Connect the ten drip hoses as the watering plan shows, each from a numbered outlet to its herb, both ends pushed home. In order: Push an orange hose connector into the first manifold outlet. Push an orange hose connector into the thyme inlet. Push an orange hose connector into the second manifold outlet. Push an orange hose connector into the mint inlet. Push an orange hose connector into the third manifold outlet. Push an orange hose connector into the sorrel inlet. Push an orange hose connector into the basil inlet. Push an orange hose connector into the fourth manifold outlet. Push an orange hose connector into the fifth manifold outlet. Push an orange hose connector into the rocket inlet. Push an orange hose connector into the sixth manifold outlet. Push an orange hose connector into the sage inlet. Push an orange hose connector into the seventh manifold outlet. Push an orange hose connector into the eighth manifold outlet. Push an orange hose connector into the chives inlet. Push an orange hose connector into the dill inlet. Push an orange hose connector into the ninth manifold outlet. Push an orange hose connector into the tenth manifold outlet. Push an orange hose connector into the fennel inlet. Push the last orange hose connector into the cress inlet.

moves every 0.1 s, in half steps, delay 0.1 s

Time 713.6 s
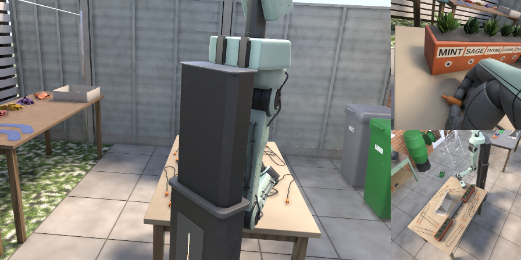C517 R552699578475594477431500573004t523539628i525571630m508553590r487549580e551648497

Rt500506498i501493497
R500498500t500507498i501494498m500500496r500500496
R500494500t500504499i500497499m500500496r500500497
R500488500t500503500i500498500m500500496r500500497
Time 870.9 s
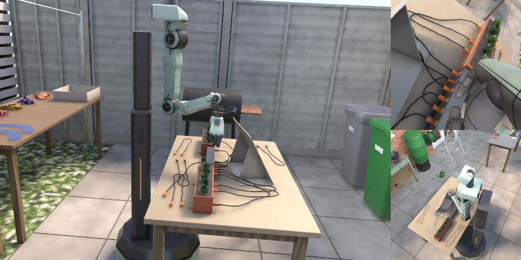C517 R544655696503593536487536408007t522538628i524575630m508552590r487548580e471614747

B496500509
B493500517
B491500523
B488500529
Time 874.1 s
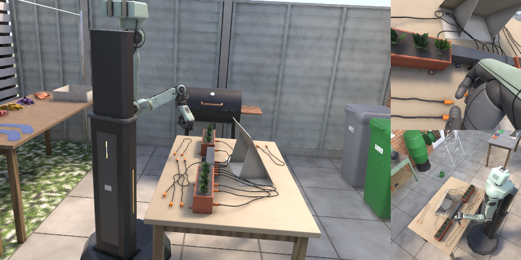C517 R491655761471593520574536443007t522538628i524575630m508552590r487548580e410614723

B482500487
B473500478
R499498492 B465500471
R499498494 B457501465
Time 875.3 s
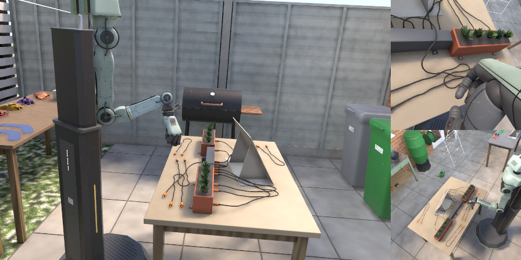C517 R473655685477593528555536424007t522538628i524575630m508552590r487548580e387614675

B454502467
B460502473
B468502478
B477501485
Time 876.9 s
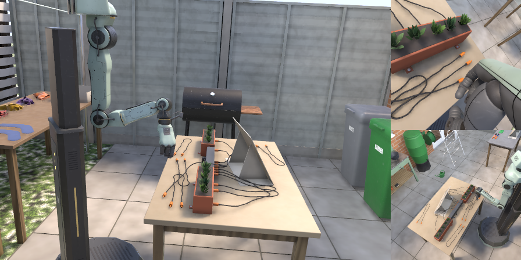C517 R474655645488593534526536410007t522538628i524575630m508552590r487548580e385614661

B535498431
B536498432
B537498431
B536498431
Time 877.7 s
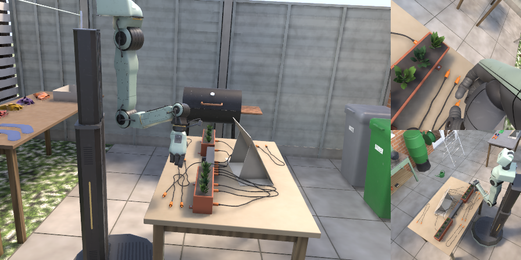C517 R493655616502593536489536407007t522538628i524575630m508552590r487548580e417614666

B526498451
B523498458
B519499466
B515499474
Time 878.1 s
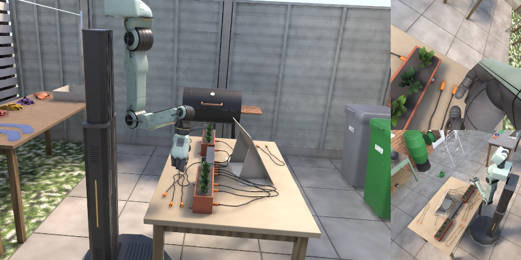C517 R496655604507593535476536410007t522538628i524575630m508552590r487548580e429614664

B510499481
B506499490
R500500502
hold
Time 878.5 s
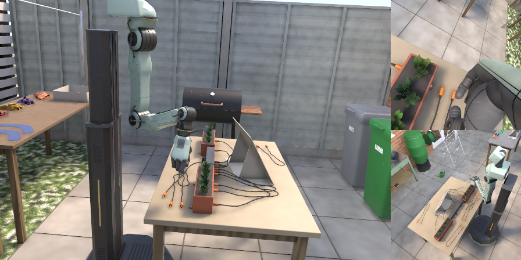C517 R497655600509593535472536411007t522538628i524575630m508552590r487548580e434614663

hold
hold
R500500500
hold
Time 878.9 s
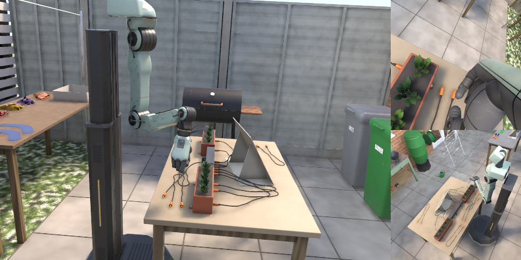C517 R498656601509593535472536411007t522538628i524575630m508552590r487548580e434614663

hold
R494498504496512500500t501497501i500503500 B500500500
R489500511494526500500
R481510519490540501500
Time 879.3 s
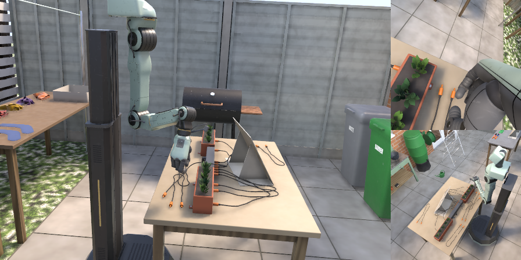C517 R497655601511594532466534412009t522536629i524576630m508553590r487548580e433614664

R473524527488548501500t500499500
R470538534486552503500
R468546536486556505500
R468550538488558507500
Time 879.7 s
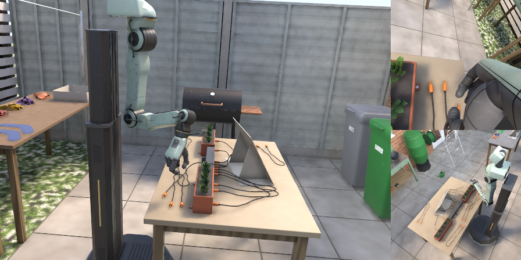C517 R491662607519597517435525428011t523535629i524578631m508553590r487548580e427613668

R470552538490558509500
R470554538491558511500
R470552542491560511500
R472546538493554510500
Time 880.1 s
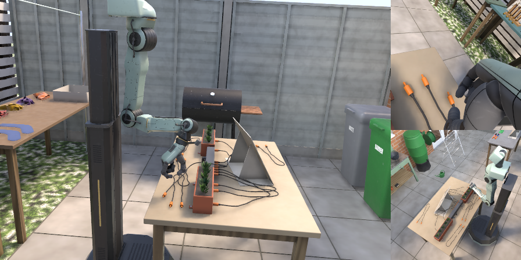C517 R484674615517599500409515462011t523535629i524578631m508553590r487548580e423613667

R483526521496530506500
R496508506
hold
R502500498502500500500
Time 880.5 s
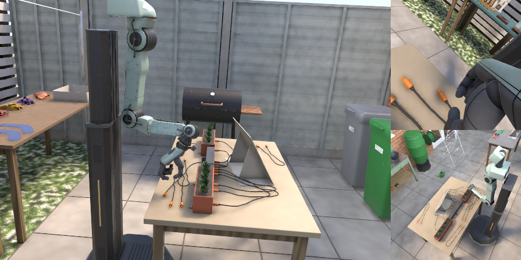C517 R481679619512599494403511480011t523535629i524578631m508553590r487548580e424613666

hold
hold
R488512503500502504500
R478526505500506508500
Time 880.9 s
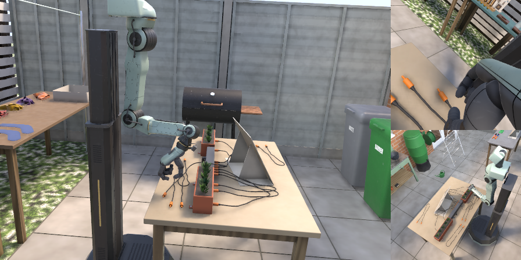C517 R481679618512599494403511480012t523535629i524578630m508553590r487548580e425613666

R474530505501506510500
R474530503501506510500
R474530503501506510500
R476526503501506510500
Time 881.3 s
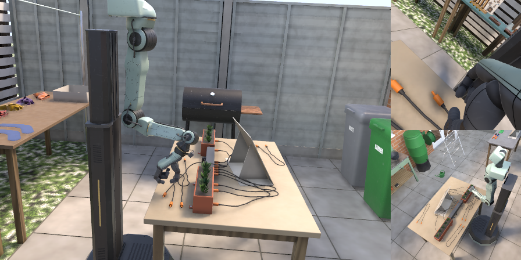C517 R475686619504600494401503485012t523535629i524578630m508553590r487548580e425613666

R484516503
hold
hold
hold
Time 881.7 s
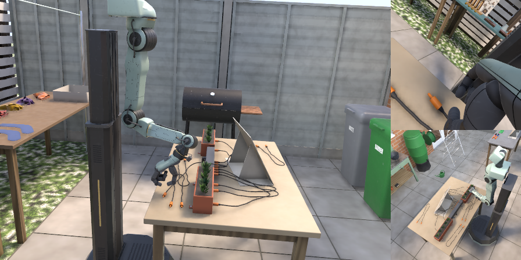C517 R472689620501600494401500487012t523535629i524578630m508553590r487548580e425613666

R501512490
R505524478502498500500
R505528474502496500500
R505528476
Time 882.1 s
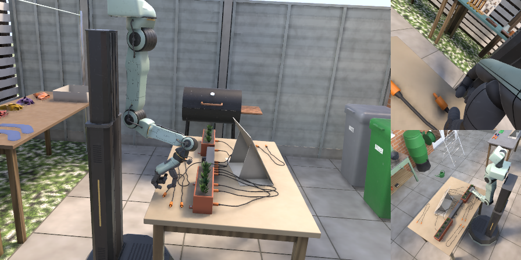C517 R473692617501600495401500486012t523535629i524578630m508553590r487548580e427613665

R501526484
R500522494
R500518498
R500514500
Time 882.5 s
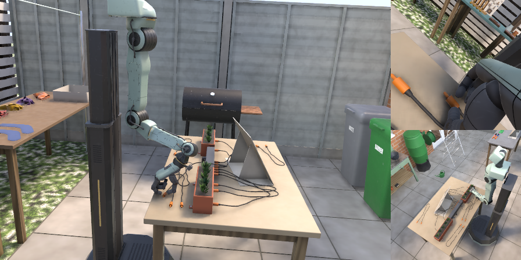C517 R473698614501600496401500486012t523535629i524578630m508553590r487548580e430614664

hold
hold
hold
R500500500t500502500i500498500
Rt500505500i500495500
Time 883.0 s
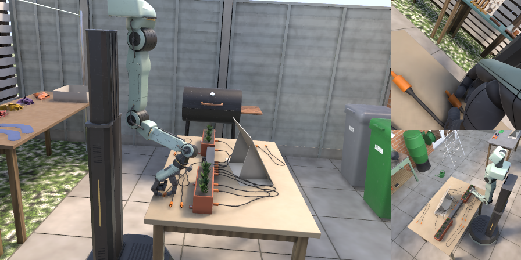C517 R473699614501600495401500485011t523535629i524578630m508553590r487548580e431614664

hold
Ri501495500
Ri501495500
Rt500498499i500499499
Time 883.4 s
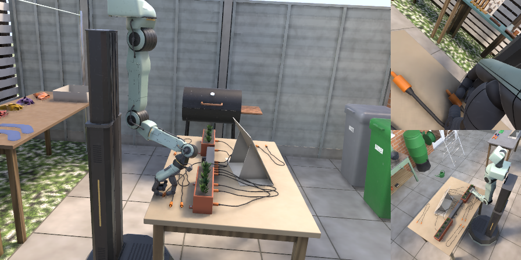C517 R473699614501600495401500486005t523539629i524574631m508553590r487548580e431614664

Rt500502498i500497498m500500497r500500498
Rt501506496i501495496m500499496r500500496
Rt501507497i501494497
R500496500t501507497i501493498m500500496r500500496
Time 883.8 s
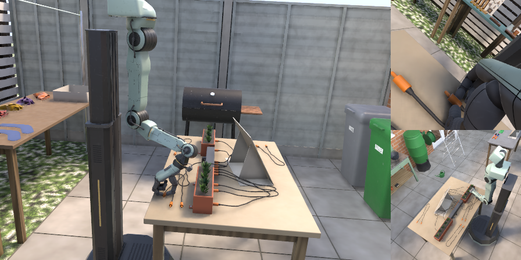C517 R473699614501600495401500486003t523540628i524571629m508552587r487548578e431614664

R500492500m500500496r500500497
R500486500t501507498m500500496r500500497
R500478500i501494498m500500496r500500497
R500472500t501508498i501493498m500500496r500501497
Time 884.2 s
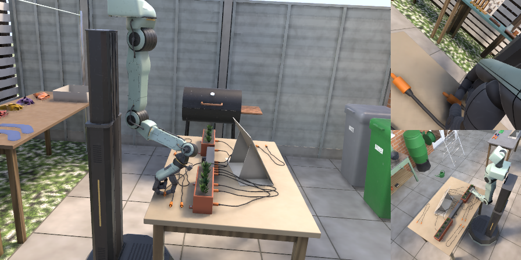C517 R473697614501600495401500486000t523541627i525569629m508552583r487548574e430614664

R500468500i501493497m500500496r500501497
R500470500
R500478500t501508497i502491496m500501498r500501497
R500488500
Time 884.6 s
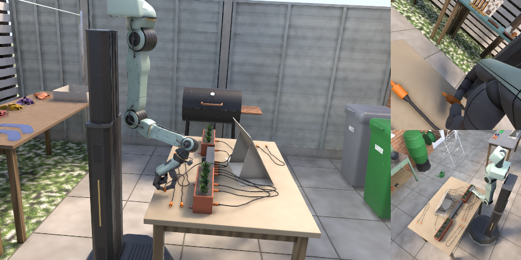C517 R473691614501600495401500485000t523542628i524569630m508552578r487549570e429614665

hold
Rm500501499r499502499
hold
hold
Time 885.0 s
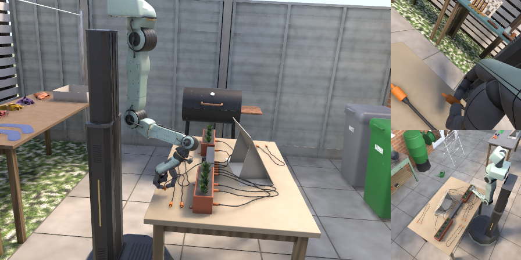C517 R473689614501600495401500486000t523542628i525568631m508553577r487551568e428614665

hold
hold
hold
hold
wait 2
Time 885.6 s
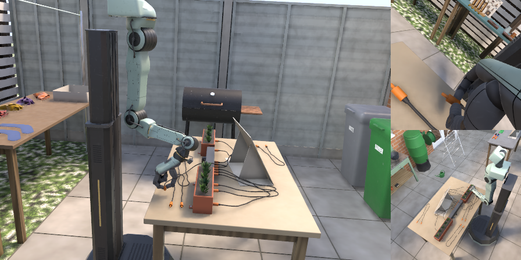C517 R473689614501600495401500486000t523543628i525568631m508554576r486552567e428614665

hold
hold
R506492498500486500500
R516480495498470498500
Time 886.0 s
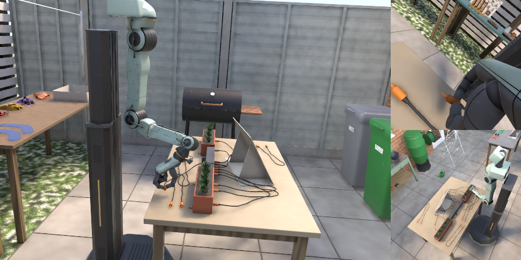C517 R473689614501600495401500486000t523543628i525568631m508554576r486552567e428614665

R536464494498456496500
R558448497498448496500
R578436506498442496500
R591430517498440496500
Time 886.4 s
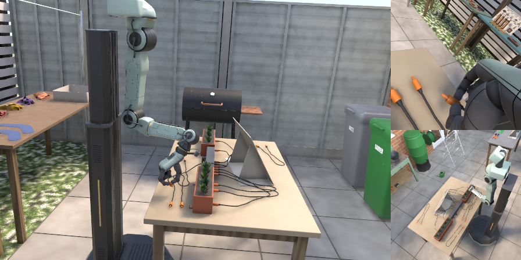C517 R481681613504600495410502456000t523542628i525569631m508554576r486552567e425613665

R594430533500438496500
R590432545502438496500
R587438558504438496500
R584444568506436496500
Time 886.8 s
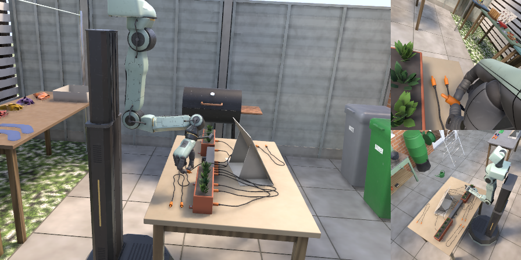C517 R501666619508600497440503420000t523542628i525569631m508554576r486552567e426613662

R578450578506432496500
R573458586508430496500
R563468589510430495500
R555478589510428497500
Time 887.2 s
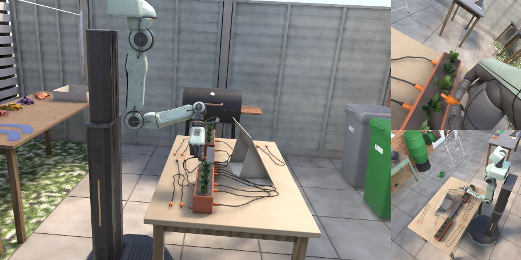C517 R519655636510599506487507401000t523542628i525569631m508554576r486552567e429614660

R545488588510428499500
R538498584512428499500
R530510577512428499500
R520520569512430501500t502508497i501491494
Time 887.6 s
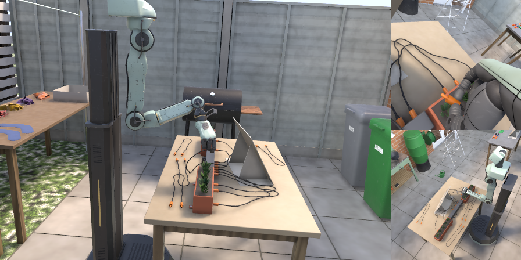C517 R529652656503599516541513410000t523542628i525569631m508554576r486552567e429614659

R511528562512430501500
R507536552512430501500
R502542538512430503500
R499546526510432503500
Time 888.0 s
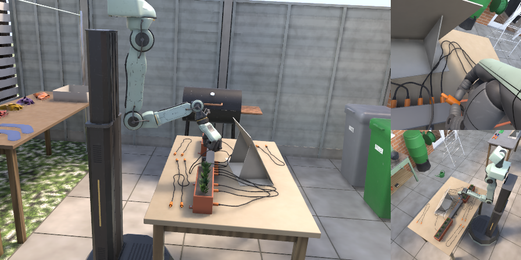C517 R532657670491597521581520444001t523541629i524568631m508554576r486552567e427613659

R503540514508438504500
R506534506508442504500
R519514485506444504500
R542484458500448500500
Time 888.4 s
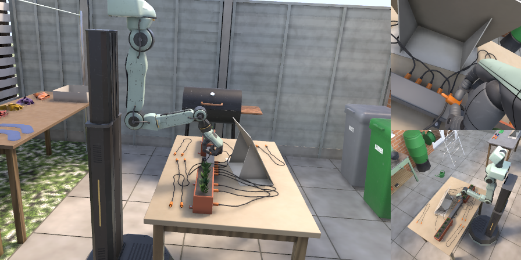C517 R532666674477596518596525491001t523541629i524568631m508554576r486552567e430614660

R555466437498450498500
R552472423498450498500
R544486414498448498500
R535500408498448498500
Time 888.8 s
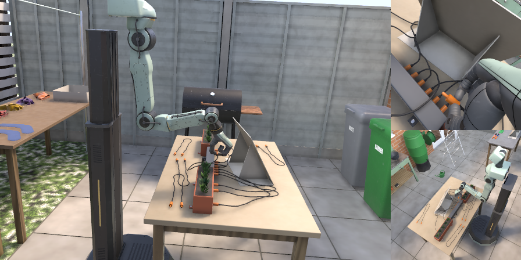C517 R541662661472596507593525529001t524541629i524568630m508554576r486552567e447614658

R529516404496446496500
R523530403496446496500
R517540403496448496500
R513546401498448496500
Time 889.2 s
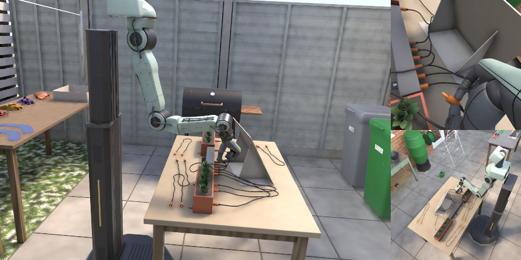C517 R548665639474596495574523563001t524541629i524568630m508554576r486552567e464610650

R505548406498450496500
R499548412496454496500
R494548418496458496500
R490546426498460496500
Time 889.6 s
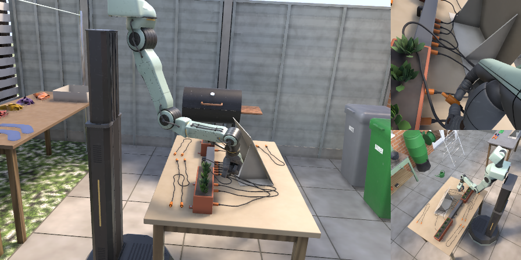C517 R550676618480597485546523586001t524541629i524568630m508554576r486552567e477604639

R488544431498462496500
R487542439498464496500
R487540451500466498500
R488534469500474498500
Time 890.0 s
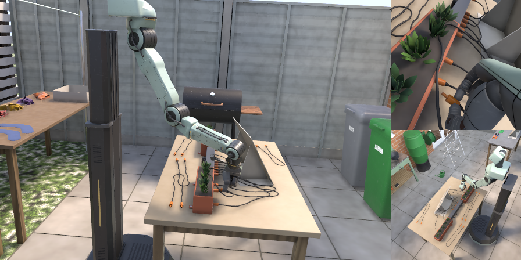C517 R547686602488597480520522595001t524541629i524568630m508554576r486552567e485596628

R493524484498482498500t500509496i502491496
R496514496498490500500
R500504500
hold
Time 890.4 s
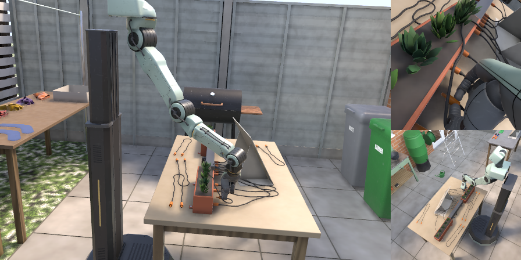C517 R546692597492597478505522597001t523541629i525568631m508554576r486552567e491591623

hold
R490500501500502498500
R480500503
R478500503500502498500
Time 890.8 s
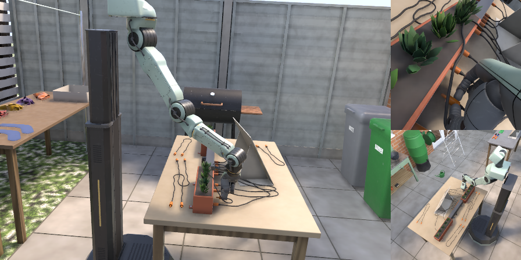C517 R545692597492597478506523597001t522541629i525568631m508554576r486552567e489592624

R484498503
R490500503
R494500500
R494500500
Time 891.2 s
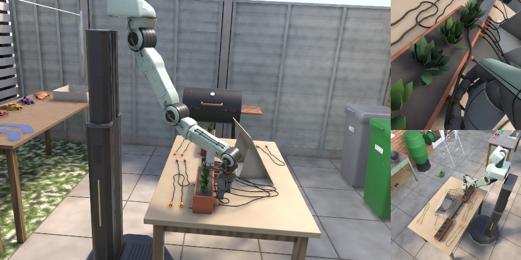C517 R541692598493597478507523597000t522541629i525568631m508554576r486552567e484596626

R494498500
hold
hold
hold
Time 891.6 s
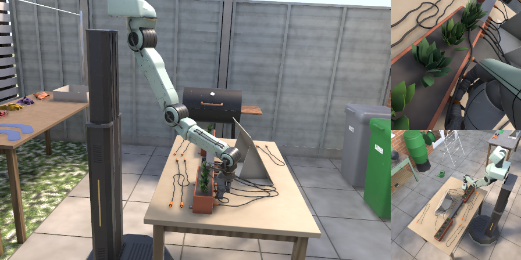C517 R541692598493597478507523597000t522542629i525568631m508554576r486552567e483597627

R494500500
R490500501
R486500501
R484500501
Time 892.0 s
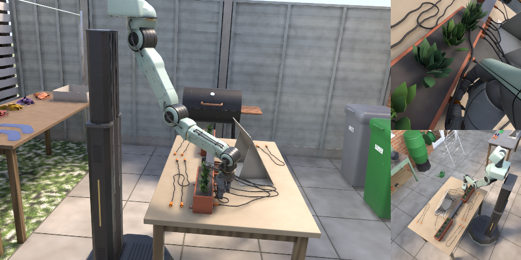C517 R540692598493597478507523597000t522542629i525568631m508554576r486552567e483597627

hold
hold
hold
R488500501
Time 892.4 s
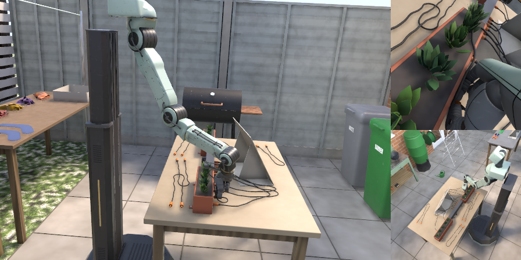C517 R539691598493597478507523597000t521542629i525568631m508554576r486552567e481598628

R486500501
R486502501
hold
hold
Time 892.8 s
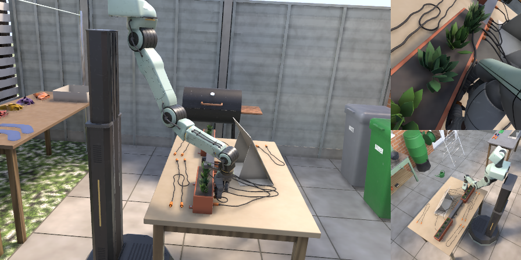C517 R539691598493597478507523597000t520542629i525568631m508554576r486552567e481599628

hold
R498502500i501492495m500500501r500499501
R504502500t502503498i500498497m500499505r501498505
R504500500t502497500i499505499m500498509r501497509
Rt501495500i499507500m500500508r500500508
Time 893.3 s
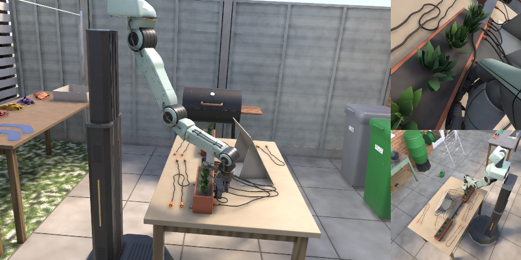C517 R539691598492597478507523597000t521542629i525569631m508554578r486551569e482598628

Ri499507500m499500508r500499507
R502502500500500502500i499504500m499500506r500499505
R502504500500502508500i500501500m500500503
R502506500501504514500m500500501
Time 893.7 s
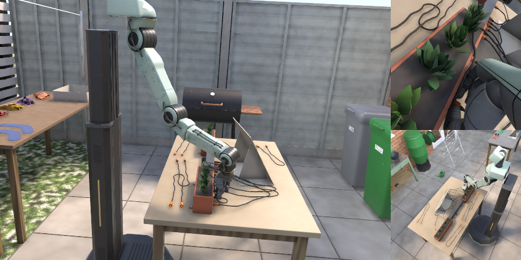C517 R539692598492597478507523597008t522537629i524576630m508552588r487549579e482598627

R502504500501504510500
R502500500500502504500m500500501
R500500500
hold
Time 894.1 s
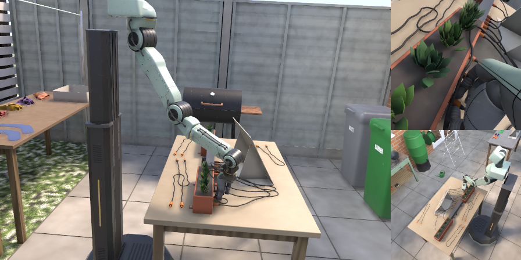C517 R539692598485597479507522597008t522537629i524576630m508552589r487548580e488593624

hold
R498500500t500501500i500498500
Rt500505500i500495500
hold
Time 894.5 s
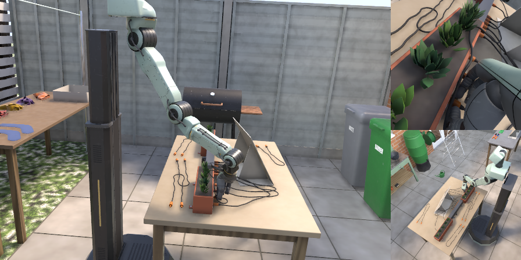C517 R539692598485597479507522597008t522537629i524575630m508552590r487548580e488593624

Ri500495500
Rt501497500i501495500
Ri500498500
Rt501502498i501497498m500500499r500500499
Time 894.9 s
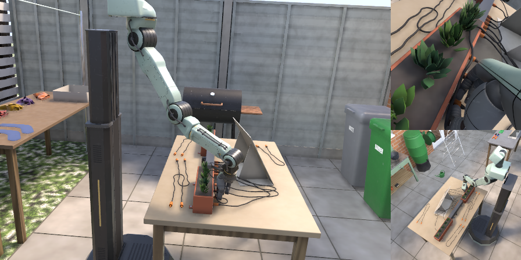C517 R539692598485597479507522597003t522540629i524570631m508552590r487548580e488593625

Rt501508497i501495497m500500496r500500496
Rt501512495i502491495
R496500500500506498500t502518492i503485491m500500496r500500496
R494500500500512498500t503523488i504480487m500500496r500500497
